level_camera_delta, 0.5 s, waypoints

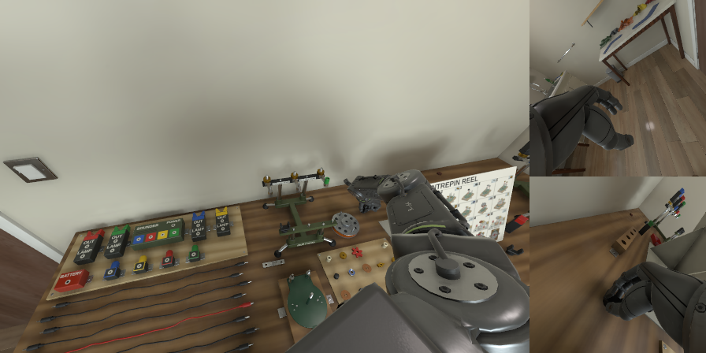R 443 701 539, 0 100 0, 96 0 27, 14, tips 13 25 104, 20 52 105, 6 51 105, -8 33 50, -18 34 45. L -801 433 -71, 0 100 -1, 82 0 57, 44, tips 12 -11 105, 20 -67 105, 6 -68 105, -8 -34 55, -18 -33 50. Base. Head -30 43. Camera 1542, 0 68 73, 100 0 0

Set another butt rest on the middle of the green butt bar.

R490414495500499501486t502515495i499493498m499493497r499502497l500502497 L500500500501501501501t500500500i500500500m500500500r500500500l500500500 B500500500 E500500
